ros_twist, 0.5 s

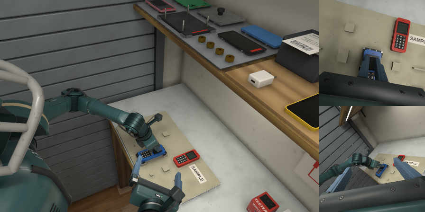R 401 2 278, 46 87 -19, 78 -49 -39, 110. L 494 243 56, 45 4 -89, 8 -100 0, 14. Base. Camera 252 -339 832, 30 70 -65, 93 -37 2

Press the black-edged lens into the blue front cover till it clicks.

right_twist: {linear: {x: 0.000, y: 0.000, z: 0.000}, angular: {x: 0.00, y: 0.00, z: 0.00}}
right_gripper: {position: 0.110}
left_twist: {linear: {x: 0.001, y: 0.000, z: -0.033}, angular: {x: 0.00, y: 0.00, z: 0.00}}
left_gripper: {position: 0.014}
cmd_vel: {linear: {x: 0.000, y: 0.000}, angular: {z: 0.000}}
